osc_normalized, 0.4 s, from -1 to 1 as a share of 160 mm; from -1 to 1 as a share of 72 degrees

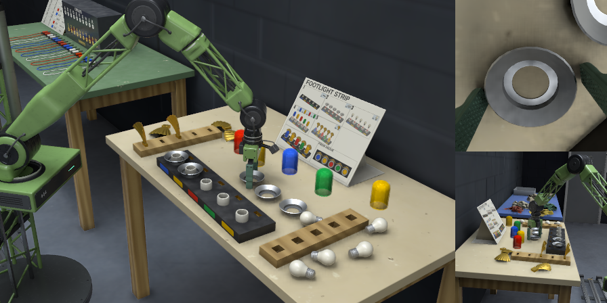R 887 132 17, 0 1 -100, 4 -100 -1, 104. Base. Camera 1202 -1546 959, -21 87 -44, 97 23 0

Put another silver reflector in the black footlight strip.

[-0.002, 0.001, -0.002, 0.000, 0.000, 0.000, -0.62, 0.000, 0.000, 0.000]
